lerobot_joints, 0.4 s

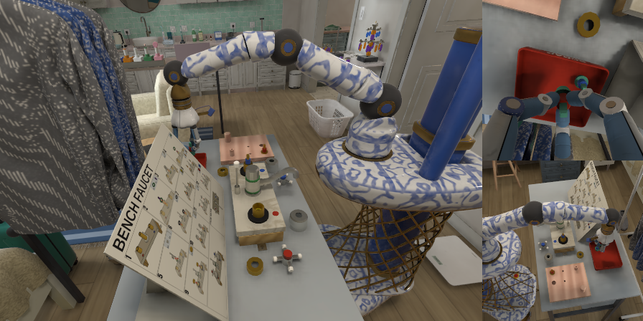R joints 4 55 11 52 -9 74 -77, 675 9 114, -1 0 -100, 14 99 0, 10, tips 0 -13 145, 12 7 144, -11 7 145. Torso joints 518. Base. Camera 446 729 536, 6 -83 -56, -100 -4 -4
{"j1.pos": 3.9, "j2.pos": 55.2, "j3.pos": 10.8, "j4.pos": 51.7, "j5.pos": -9.0, "j6.pos": 74.3, "j7.pos": -77.0, "grip.pos": 7, "thumb_x.pos": 0.0, "thumb_y.pos": -12.6, "thumb_z.pos": 144.6, "index_x.pos": 12.2, "index_y.pos": 6.9, "index_z.pos": 144.5, "middle_x.pos": -11.1, "middle_y.pos": 6.5, "middle_z.pos": 144.7, "t1.pos": 518.4, "forward.pos": 0.0, "left.pos": 0.0, "turn_left.pos": 0.0}

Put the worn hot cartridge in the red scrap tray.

{"j1.pos": 4.2, "j2.pos": 57.9, "j3.pos": 10.9, "j4.pos": 52.4, "j5.pos": -9.6, "j6.pos": 70.8, "j7.pos": -78.4, "grip.pos": 18, "thumb_x.pos": 0.0, "thumb_y.pos": 14.4, "thumb_z.pos": 126.0, "index_x.pos": -20.7, "index_y.pos": -12.2, "index_z.pos": 116.6, "middle_x.pos": 21.8, "middle_y.pos": -12.7, "middle_z.pos": 114.8, "t1.pos": 518.5, "forward.pos": 0.2, "left.pos": -0.1, "turn_left.pos": 0.0}
